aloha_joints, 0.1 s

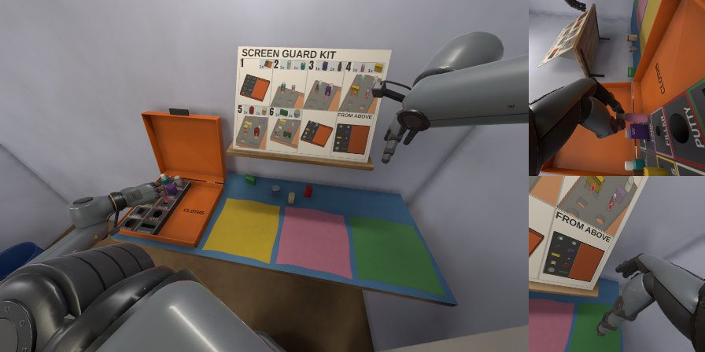R joints 142 39 -126 99 106 -46 76, 629 5 377, 0 0 -100, 100 0 0, 96, tips 17 -13 122, 29 106 123, 6 107 125, -18 107 121. L joints -53 43 32 87 -24 47 23, 279 657 109, 69 41 -60, -67 67 -32, 0, tips 16 -33 123, 24 -54 125, 6 -44 65, -13 -42 58. Torso joints 667. Base. Head 35 42. Camera 118 48 629, 61 43 -67, 57 -82 0
[-0.929, 0.742, 0.561, 1.511, -0.428, 0.825, 0.397, 0.00, 0.016, -0.033, 0.123, 0.024, -0.054, 0.125, 0.006, -0.044, 0.065, -0.013, -0.042, 0.058, 2.476, 0.687, -2.197, 1.724, 1.848, -0.797, 1.334, 1.00, 0.017, -0.013, 0.122, 0.029, 0.106, 0.123, 0.006, 0.107, 0.125, -0.018, 0.107, 0.121, 0.667, 0.000, 0.000, 0.000, 0.610, 0.733]

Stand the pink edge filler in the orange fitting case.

[-0.903, 0.763, 0.550, 1.443, -0.412, 0.842, 0.400, 0.00, 0.018, -0.040, 0.121, 0.023, -0.048, 0.123, 0.006, -0.044, 0.065, -0.013, -0.041, 0.059, 2.475, 0.687, -2.197, 1.723, 1.848, -0.797, 1.334, 1.00, 0.017, -0.013, 0.122, 0.029, 0.106, 0.124, 0.006, 0.107, 0.125, -0.018, 0.107, 0.121, 0.667, 0.000, 0.000, 0.000, 0.610, 0.733]
